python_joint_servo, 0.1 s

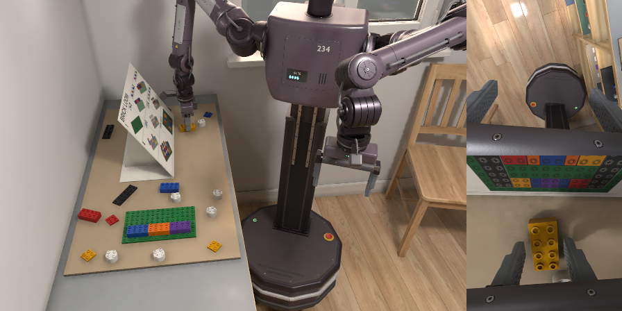R joints 44 132 -127 124 -14 -4 -53, -5 -484 835, 0 0 -100, -87 -50 0, 46. L joints 131 25 -125 95 -72 35 154, 509 142 1114, 0 0 -100, 0 -100 0, 110. Torso joints 770. Base. Camera 1220 86 1730, -75 -23 -62, -29 96 0
right.servo_j([0.776, 2.304, -2.220, 2.156, -0.239, -0.074, -0.933])
right.gripper.move(0.046)
left.servo_j([2.285, 0.441, -2.177, 1.653, -1.262, 0.611, 2.681])
left.gripper.move(0.110)
torso.move(0.770)
base.move(0.000, 0.000, 0.000)

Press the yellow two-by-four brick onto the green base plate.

right.servo_j([0.769, 2.281, -2.235, 2.142, -0.207, -0.070, -0.930])
right.gripper.move(0.006)
left.servo_j([2.285, 0.441, -2.177, 1.653, -1.262, 0.612, 2.681])
